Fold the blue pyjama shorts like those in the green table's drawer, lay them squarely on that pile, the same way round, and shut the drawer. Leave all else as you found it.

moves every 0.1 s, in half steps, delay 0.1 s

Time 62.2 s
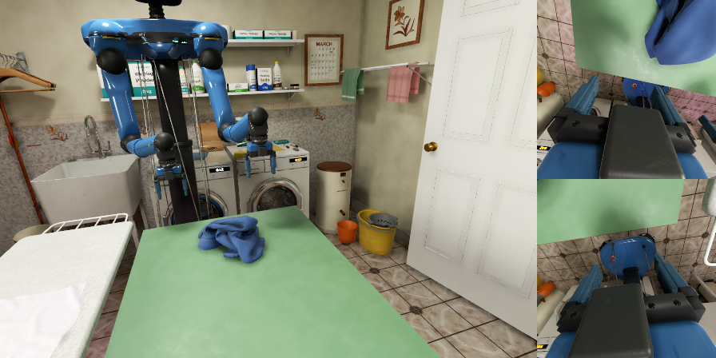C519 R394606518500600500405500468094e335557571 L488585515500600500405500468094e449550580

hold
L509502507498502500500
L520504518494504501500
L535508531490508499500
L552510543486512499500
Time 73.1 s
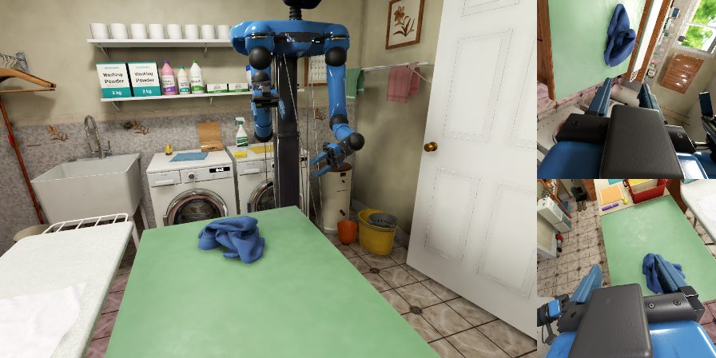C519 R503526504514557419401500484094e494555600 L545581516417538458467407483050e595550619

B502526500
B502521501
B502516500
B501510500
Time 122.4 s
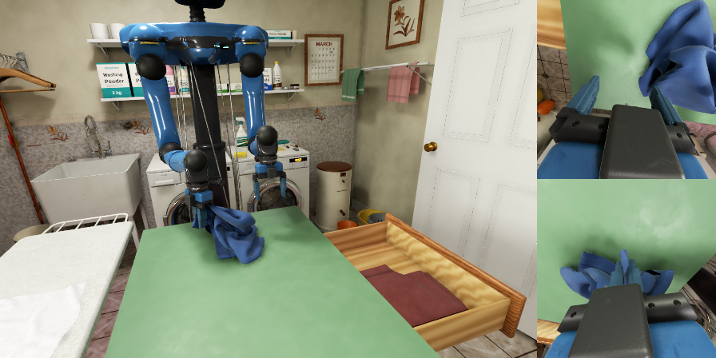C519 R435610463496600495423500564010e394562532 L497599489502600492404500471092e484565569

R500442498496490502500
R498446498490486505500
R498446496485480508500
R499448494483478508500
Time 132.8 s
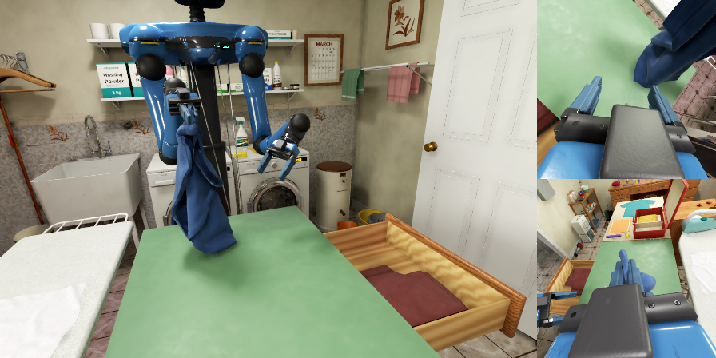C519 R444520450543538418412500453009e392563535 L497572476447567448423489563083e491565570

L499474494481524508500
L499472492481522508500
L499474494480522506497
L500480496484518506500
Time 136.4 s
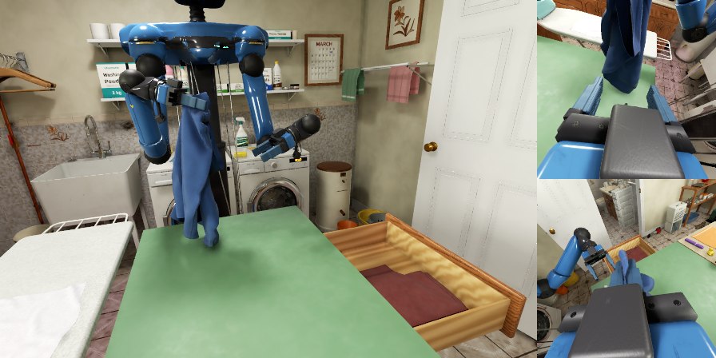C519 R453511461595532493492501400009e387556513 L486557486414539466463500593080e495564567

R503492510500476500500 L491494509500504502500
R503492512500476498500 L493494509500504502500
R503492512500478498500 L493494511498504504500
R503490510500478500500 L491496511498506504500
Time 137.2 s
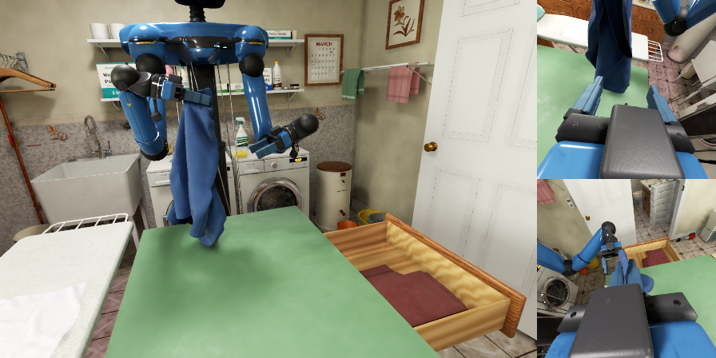C519 R455507466592530525526500403009e389549503 L483555490411536472470500595080e494564568

R501494508500484500500 L493496509
R501494506500488500500 L495498507500502502500
R500496504500492500500
hold
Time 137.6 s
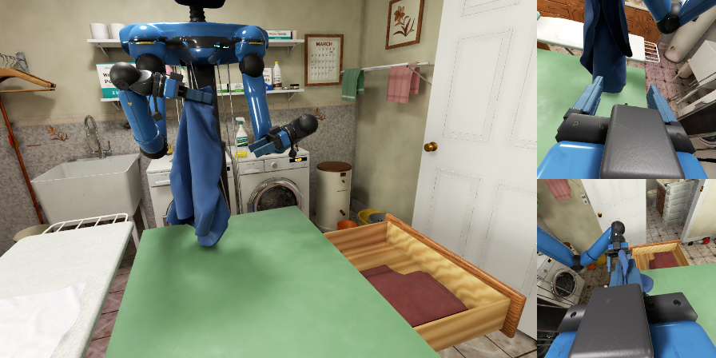C519 R455507467589529534535500406009e390547501 L482554492410535474472499596080e494564569

hold
hold
hold
hold
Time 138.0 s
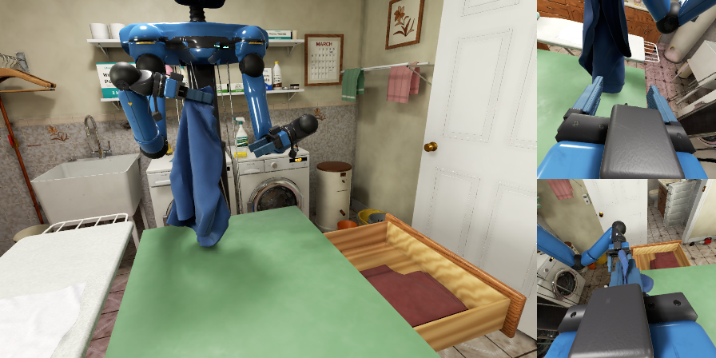C519 R455507467589530534535500406009e390547501 L482554492410534474472499596080e494564569

hold
hold
hold
hold
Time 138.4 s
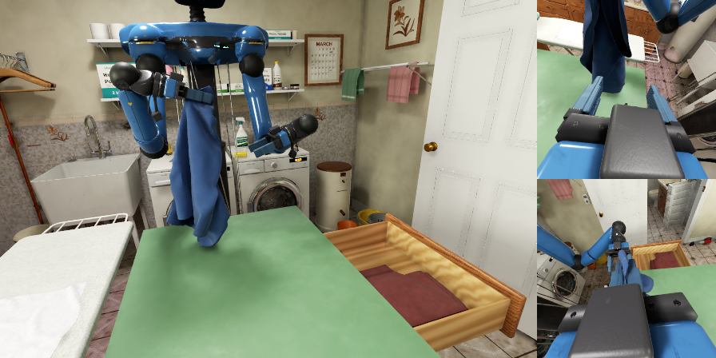C519 R455507467589530534535500406009e390547501 L482554492410535474472499596080e494564569

hold
hold
hold
hold
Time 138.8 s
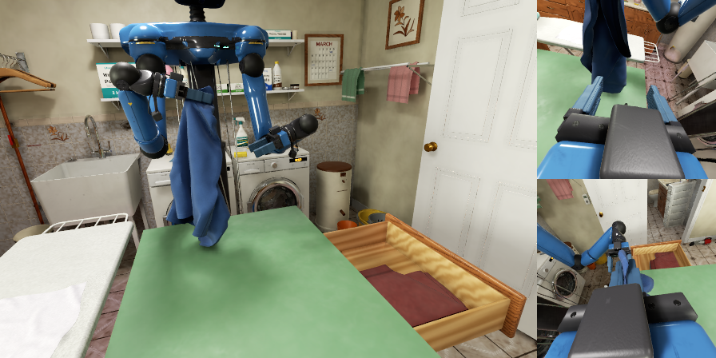C519 R455507467589530534535500406009e390547501 L482554492410535474472499596080e494564569

hold
hold
hold
hold
hold
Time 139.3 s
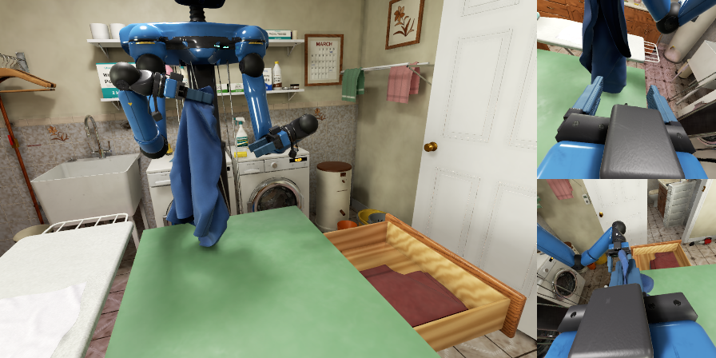C519 R455507467589530534535500406009e390547501 L482554492410535474472499596080e494564569

hold
hold
hold
hold
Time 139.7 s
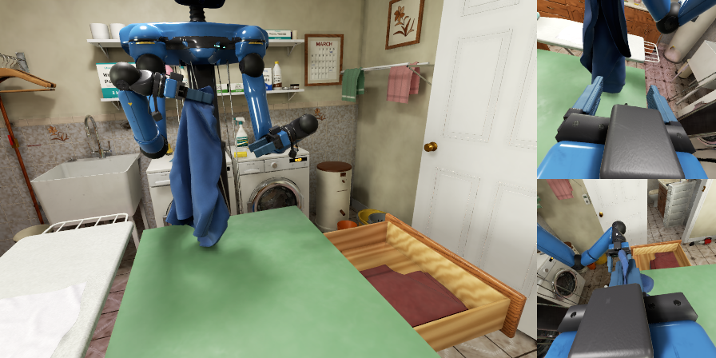C519 R455507467589530534535500406009e390547501 L482554492410535474472499596080e494564569

hold
hold
L492500499
L482500496498500500500
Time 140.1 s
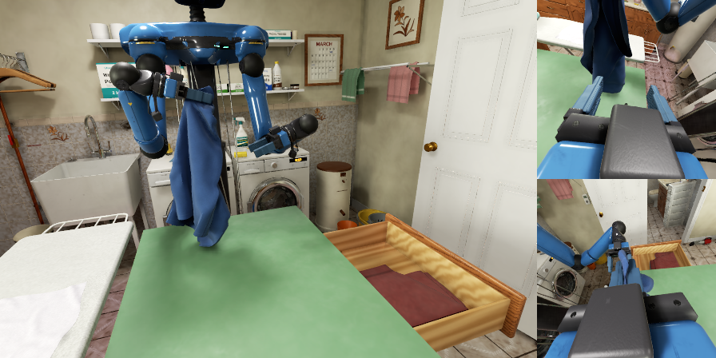C519 R455507467589530534535500406009e390547501 L482554492410535474472499596080e494564569

L469502493498500502500
L463502490
L459502490498500502500
L459504490498500502500
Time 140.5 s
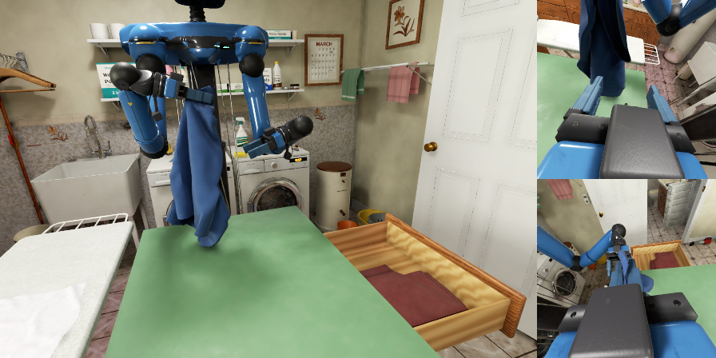C519 R455507467589530534535500406009e390547501 L475555489410533473472500596080e491565570

L461504490
L463502490498500502500
L469502491
L477502494500500502500
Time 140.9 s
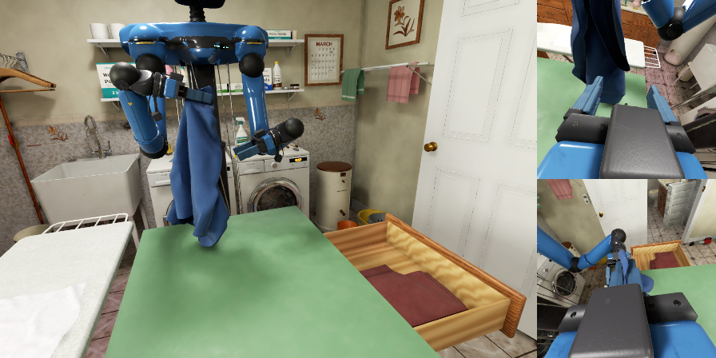C519 R455507467589530534535500406009e390547501 L466556487409532473472501596080e488565571

hold
L498500500
hold
hold
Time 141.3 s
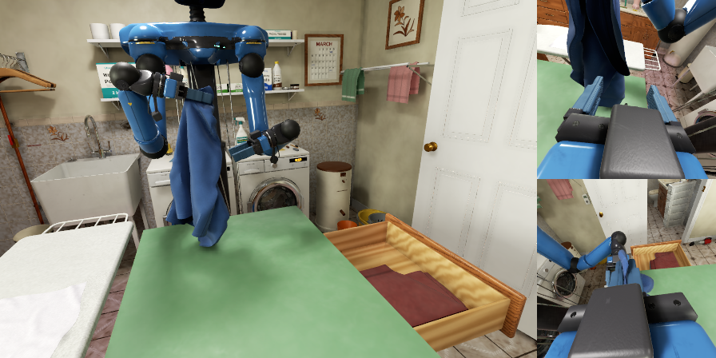C519 R455507467589530534535500406009e390547501 L464556486409531473472500596080e488565571

hold
hold
hold
hold
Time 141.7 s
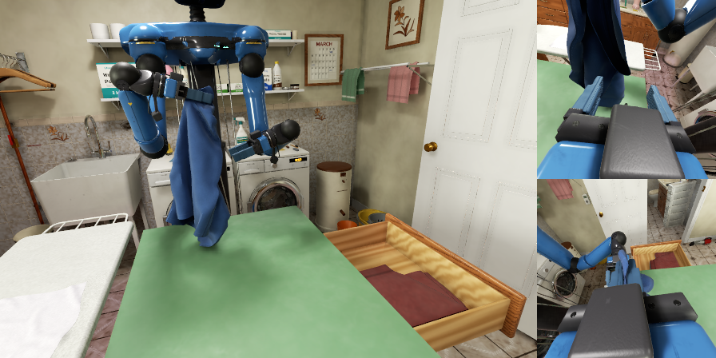C519 R455507467589530534535500406009e390547501 L464556486409531473472500596080e488565571

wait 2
L492500497500500500497
L481502492
L471504487
L464506483
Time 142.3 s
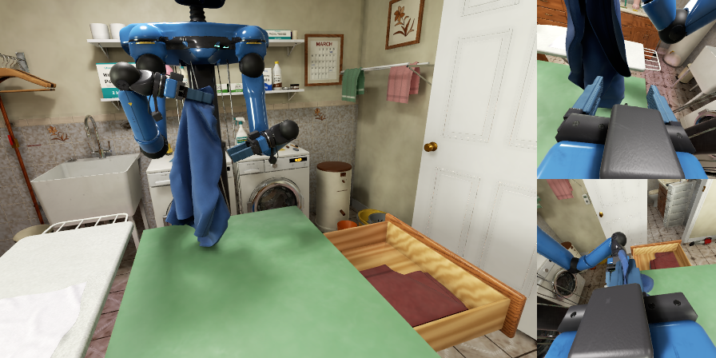C519 R455507467589530534535500406009e390547501 L462557485409531474472500596080e488565571

L462506486500498500487
L462506486
L461508488
L463508488
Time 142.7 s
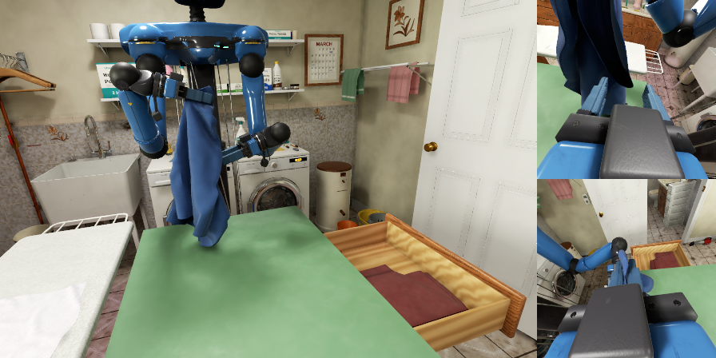C519 R455507467589530534535500406009e390547501 L452558481409531473472500596064e486565570

L469506491
L477502494
L490502497
L498500500
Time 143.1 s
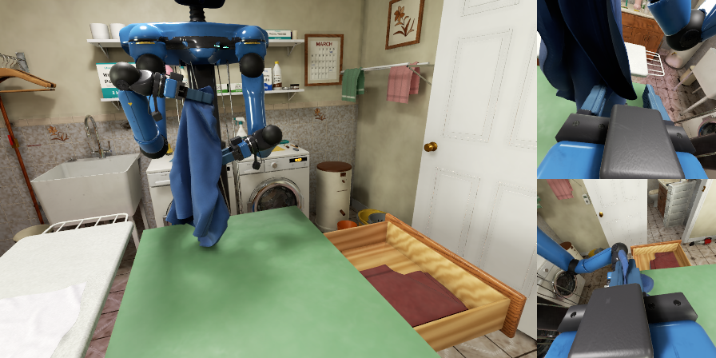C519 R455507467589529534535500406009e390547501 L446560479409531473471500596064e485565570

hold
hold
hold
hold
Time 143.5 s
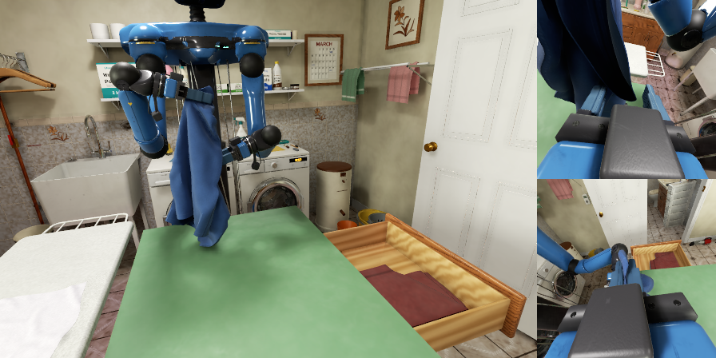C519 R455507467589530534535500406009e390547501 L446560479409531473471500596064e485565570

hold
hold
hold
hold
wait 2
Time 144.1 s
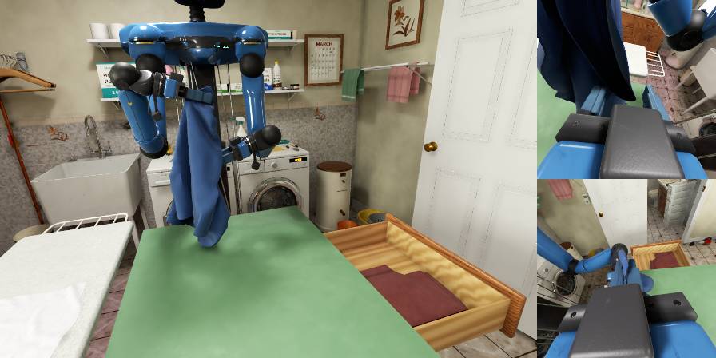C519 R455507467589530534535500406009e390547501 L446560479409531473471500596064e485565570

hold
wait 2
L500500502500500500488
L502502504500500500476
L502502504
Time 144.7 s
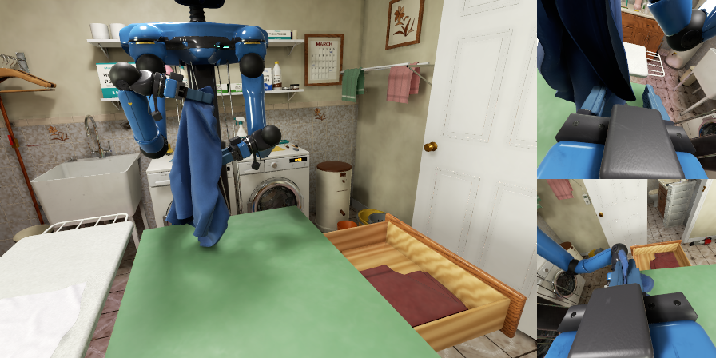C519 R455507467589530534535500406009e390547501 L446560479409531473471500596061e485565570

L502500504
L500500504500500500490
L500500502500500500490
L500500500500500500496
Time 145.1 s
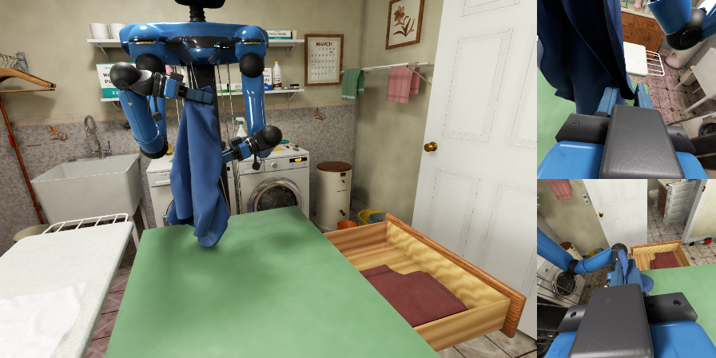C519 R455507467589530534535500406009e390547501 L447560480409531473471500596030e485565571

hold
hold
hold
L498498502498500500490
L498498502498500500490
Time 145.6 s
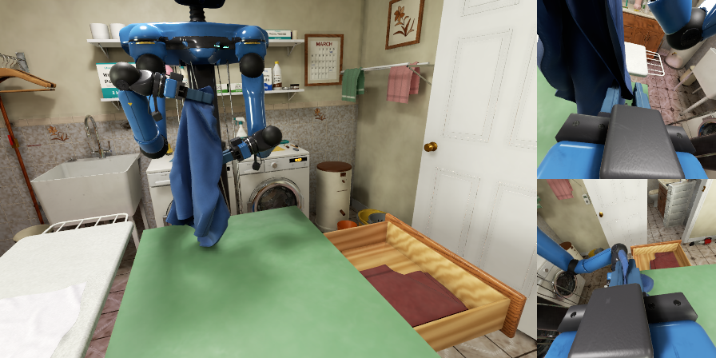C519 R455507467589530534535500406009e390547501 L447560480409531473471500596026e485565571

L500498500500500500497
hold
hold
L500500502500500500493
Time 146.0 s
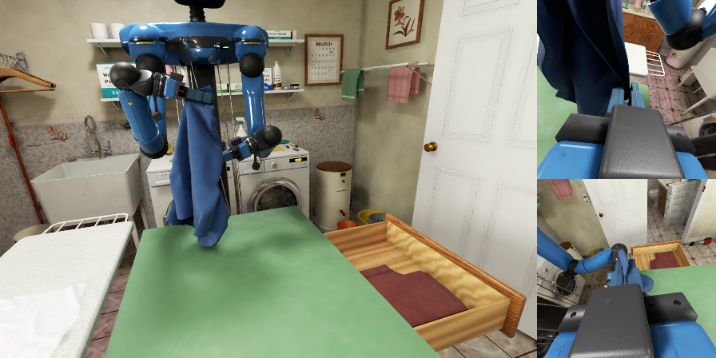C519 R455507467589530534535500406009e390547501 L447560480409531473471500596013e485565571

L500500502500500500493
hold
hold
hold
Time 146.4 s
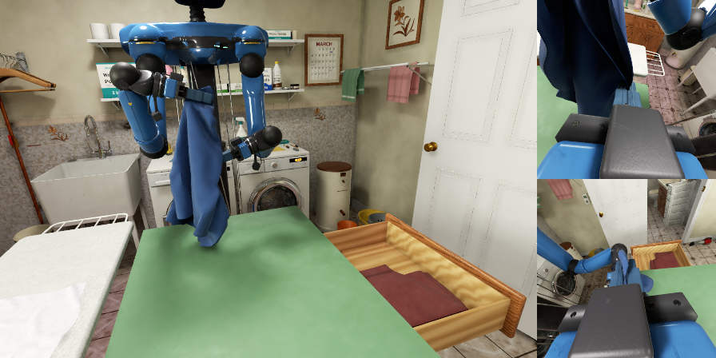C519 R455507467589530534535500406009e390547501 L447560480409531473471500596004e485565571

hold
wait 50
R498498500 L508496501498498496500
R498498498500502500500 L516494500495494490500
R496500498500506500500 L526490499494492484500
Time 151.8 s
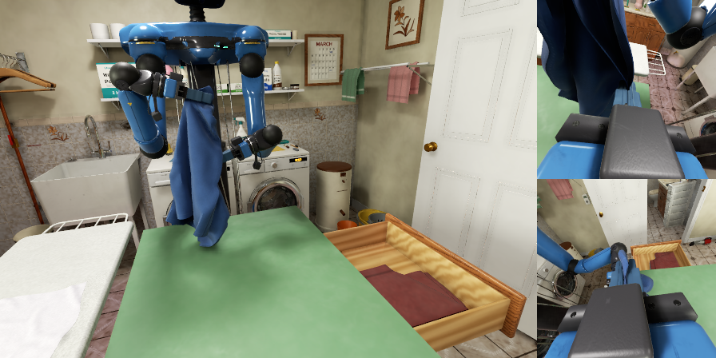C519 R455507467590529533535500406009e390547501 L449560480411534470469503595004e485565571

R494500499500506498500 L532486499492490481500
R494500497500506498500 L536484499490488479500
R495498494500506500500 L534484499490488479500
R495498494500506500500 L534482497490488477500
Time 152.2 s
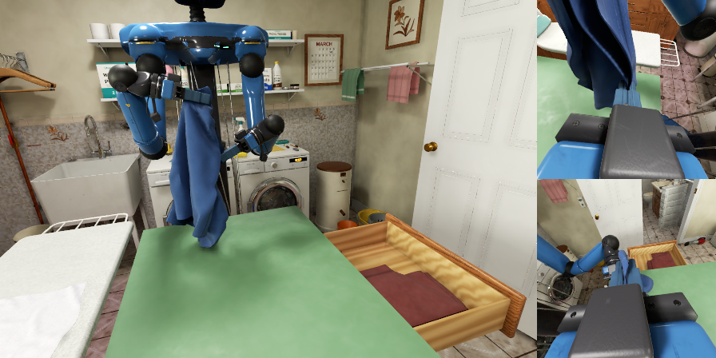C519 R454507466591528529530500405009e389548502 L455557480418543462464513592004e485566572

R495500494500506500500 L534480495490488477500
R495500494500508498500 L534480495492488479500
R493500495500508498500 L534480495492488479500
R493500495500506500500 L531478493490488479500
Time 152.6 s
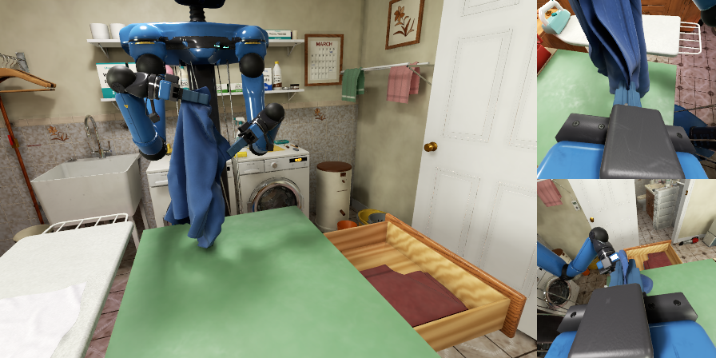C519 R453507464593527524525500403009e388549503 L463553478431553451459526587004e486565571

R493498495500506500500 L529476493490488479500
R493500495500506500500 L529474493490488479500
R495500494500508500500 L529474493490488479500
R495500494500508498500 L527474493490488477500
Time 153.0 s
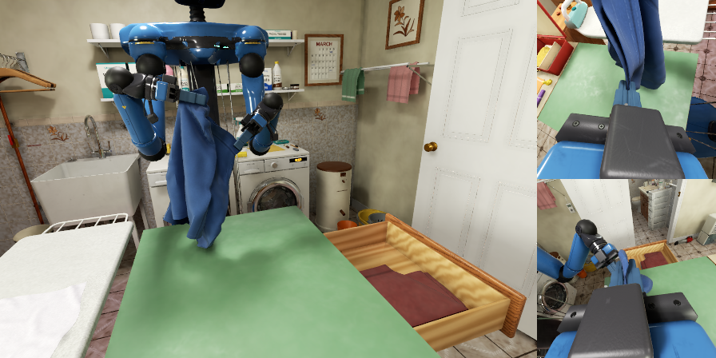C519 R451507463595527518519500402009e387551505 L471547476447560440456542580004e486565569

R493500495500506498500 L525472492490488477500
R493500493500506500500 L525472490492488479500
R493500493500508500500 L525472490492488479500
R493500493500508498500 L525468490490488479500
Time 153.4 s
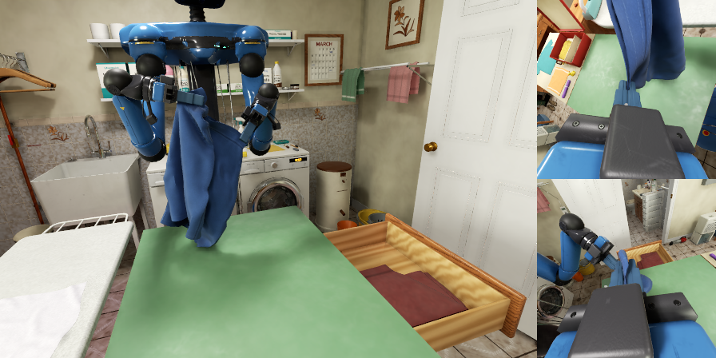C519 R450508461596526513514500401009e386552506 L477541474464563431457554572004e486564565

R493498493500508498500 L525466490490488477500
R493498493500510500500 L523466490490488477500
R493500493500510500500 L523464490490488479500
R495500492500508498500 L525464490490488479500
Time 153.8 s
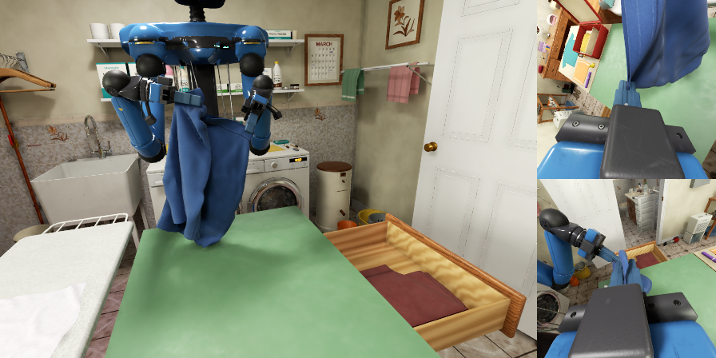C519 R449508459597524507507500400009e385553508 L482533472481562424462567564004e486563560

R495500490500508498500 L523460488490488479500
R493500491500508500500 L523460488490488479500
R493500491500510500500 L523458486490488477500
R493500491500510498500 L523458486490488477500
